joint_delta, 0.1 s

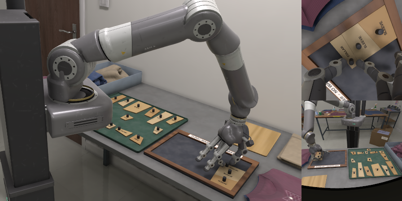R joints 37 61 28 90 -52 47 -169, 620 -171 39, -3 1 -100, -97 22 3, 21, tips 0 -24 176, 30 109 169, 0 21 178, -30 114 166. Torso joints 857. Base. Camera -195 -849 713, 49 77 -40, 86 -51 8

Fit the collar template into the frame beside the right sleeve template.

R500501500499500501499502t500499500i500512491m500500500r500508493 B500500500
